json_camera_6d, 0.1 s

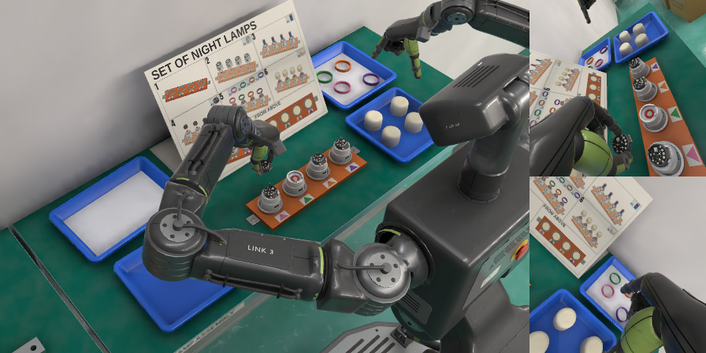R 308 -264 1492, 0 67 74, -78 -46 42, 72, tips 15 -12 123, 15 106 124, 6 43 74, -10 40 66, -21 39 60. L -1 -27 1368, 0 67 74, -54 62 -57, 13, tips 15 -27 124, 15 -67 125, 7 -45 63, -10 -42 56, -22 -41 51. Base. Camera 1106, 0 -67 -75
{"right": {"position": [0.308, -0.264, 1.492], "rotation": [-0.623, 0.581, -0.524, -0.782, -0.463, 0.417], "gripper": 0.072, "thumb": [0.015, -0.012, 0.123], "index": [0.015, 0.106, 0.124], "middle": [0.006, 0.043, 0.074], "ring": [-0.010, 0.040, 0.066], "little": [-0.021, 0.039, 0.060]}, "left": {"position": [-0.001, -0.027, 1.368], "rotation": [0.843, 0.401, -0.358, -0.537, 0.625, -0.566], "gripper": 0.013, "thumb": [0.015, -0.027, 0.124], "index": [0.015, -0.067, 0.125], "middle": [0.007, -0.045, 0.063], "ring": [-0.010, -0.042, 0.056], "little": [-0.022, -0.041, 0.051]}, "base": [0.000, 0.000, 0.000]}

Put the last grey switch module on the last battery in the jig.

{"right": {"position": [0.308, -0.264, 1.492], "rotation": [-0.623, 0.581, -0.524, -0.782, -0.463, 0.416], "gripper": 0.072, "thumb": [0.015, -0.012, 0.123], "index": [0.016, 0.106, 0.124], "middle": [0.006, 0.043, 0.074], "ring": [-0.010, 0.040, 0.066], "little": [-0.021, 0.038, 0.060]}, "left": {"position": [0.042, -0.029, 1.374], "rotation": [0.725, 0.508, -0.464, -0.688, 0.539, -0.485], "gripper": 0.000, "thumb": [0.016, -0.034, 0.122], "index": [0.016, -0.059, 0.123], "middle": [0.007, -0.045, 0.063], "ring": [-0.011, -0.042, 0.057], "little": [-0.021, -0.041, 0.052]}, "base": [0.000, 0.000, 0.000]}
